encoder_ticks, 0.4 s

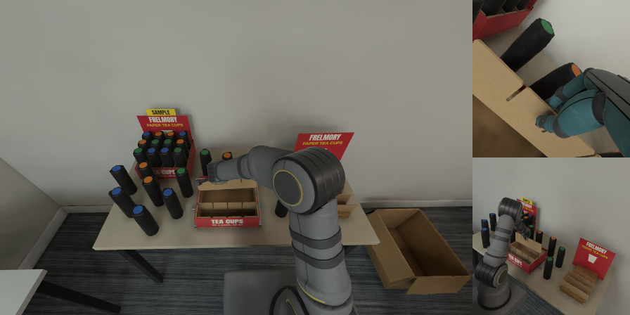R joints -11 28 23 110 -79 31 95, 504 205 923, 5 -5 -100, 100 0 5, 0, tips 13 33 104, 18 43 105, 4 44 105. Torso joints 567. Base. Camera 21 158 1541, 70 -2 -71, -2 -100 0
1917,2370,2308,3299,1145,2400,3128,0,13,33,104,18,43,105,4,44,105,567,0,0,2048

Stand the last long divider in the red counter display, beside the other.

1893,2391,2285,3306,1078,2397,3205,0,16,49,97,17,33,101,4,39,103,567,0,0,2048
